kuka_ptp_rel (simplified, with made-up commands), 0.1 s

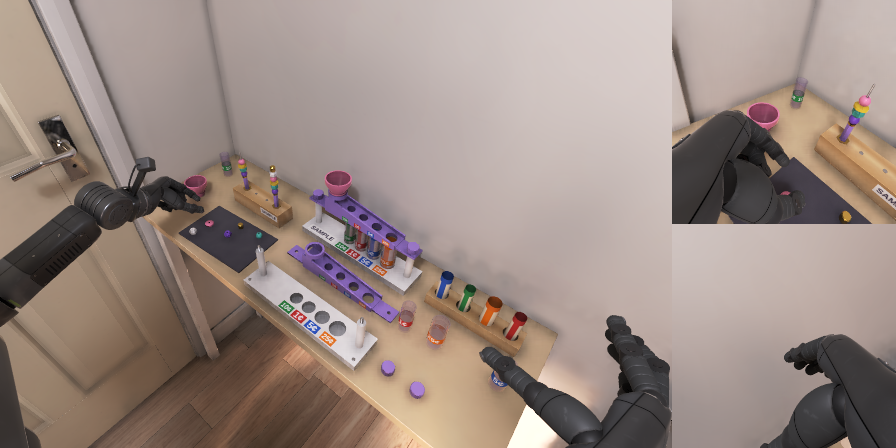R joints 0 32 3 131 -147 40 -105, 468 -215 337, 58 76 -29, 81 -53 24, 96, tips 15 -12 123, 21 106 124, 4 106 125, -13 107 122, -28 104 102. L joints -19 18 30 109 12 -44 74, 379 509 83, 70 -19 -69, -27 -96 -1, 16, tips 15 -25 125, 15 -69 126, 7 -43 73, -10 -40 66, -22 -39 59. Torso joints 389. Base. Camera 189 -222 659, 47 56 -68, 77 -64 2

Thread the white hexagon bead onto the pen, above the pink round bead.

L: PTP_REL {A1 -1.46, A2 -0.80, A3 0.02, A4 -0.35, A5 0.20, A6 1.86, A7 -0.51}
L: GRIP(16.4)
L: SET_little({little_x -0.1, little_y -0.3, little_z 0.9})
